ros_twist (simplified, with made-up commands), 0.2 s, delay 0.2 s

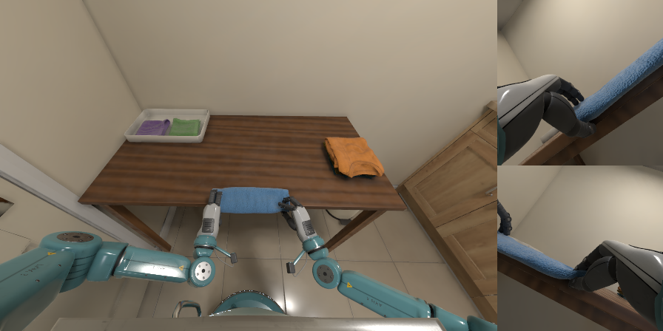R 430 -122 813, 75 41 -52, 57 -1 82, 7, tips 15 34 126, 22 53 126, 4 59 126. L 445 107 810, 82 -3 -57, -57 -1 -82, 52, tips 15 -14 125, 21 -80 125, 4 -81 125. Base. Head 0 49. Camera 149 0 1353, 66 0 -75, 0 -100 0

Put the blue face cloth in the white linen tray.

right_twist: {linear: {x: 0.000, y: 0.000, z: 0.000}, angular: {x: 0.00, y: 0.00, z: 0.00}}
right_gripper: {position: 0.000}
right_thumb: {thumb_x: 0.000, thumb_y: 0.000, thumb_z: 0.000}
right_index: {index_x: 0.000, index_y: 0.000, index_z: 0.000}
right_middle: {middle_x: 0.000, middle_y: 0.000, middle_z: 0.000}
left_twist: {linear: {x: -0.008, y: 0.001, z: 0.007}, angular: {x: 0.00, y: 0.00, z: 0.00}}
left_gripper: {position: 0.039}
left_thumb: {thumb_x: 0.000, thumb_y: -0.023, thumb_z: -0.001}
left_index: {index_x: 0.000, index_y: 0.018, index_z: 0.000}
left_middle: {middle_x: 0.000, middle_y: 0.017, middle_z: 0.000}
cmd_vel: {linear: {x: 0.000, y: 0.000}, angular: {z: 0.00}}
head: {pan: 0.00, tilt: 0.00}
